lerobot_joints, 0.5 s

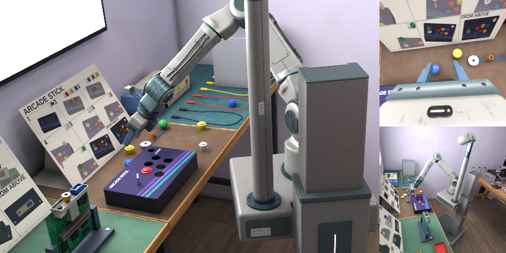R joints -19 48 57 114 -103 33 -99, 333 525 96, 26 52 -81, 90 -45 0, 51. Torso joints 495. Base. Camera -1238 284 867, 90 3 -43, -1 -100 -9
{"j1.pos": -19.3, "j2.pos": 48.2, "j3.pos": 57.4, "j4.pos": 113.7, "j5.pos": -102.8, "j6.pos": 32.8, "j7.pos": -99.0, "grip.pos": 47, "t1.pos": 494.7, "forward.pos": 0.0, "left.pos": 0.0, "turn_left.pos": 0.0}

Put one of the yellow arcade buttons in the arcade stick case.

{"j1.pos": -20.9, "j2.pos": 54.9, "j3.pos": 53.3, "j4.pos": 103.0, "j5.pos": -103.1, "j6.pos": 33.2, "j7.pos": -102.0, "grip.pos": 47, "t1.pos": 495.1, "forward.pos": 0.0, "left.pos": 0.0, "turn_left.pos": 0.0}
